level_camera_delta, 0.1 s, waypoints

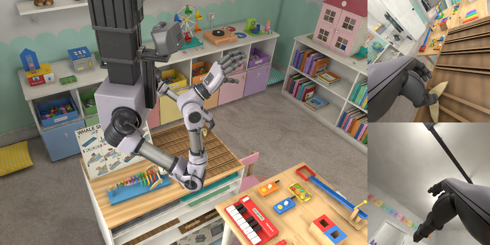R 204 533 959, 94 -4 33, -3 -100 -2, 96, tips 15 -12 123, 26 105 124, 5 106 125, -16 106 122, -40 102 103. L 174 1322 1550, -1 100 0, -97 -1 26, 42, tips 15 -18 124, 23 -75 125, 5 -76 125, -11 -40 66, -27 -38 60. Base. Camera 1388, 1 64 77, 100 -2 0

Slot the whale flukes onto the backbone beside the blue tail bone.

R500501500500500501500t500500500i500500500r500500500 L500510500500498499499t500500500i500500500m500500500r500500500l500500499 B500500500
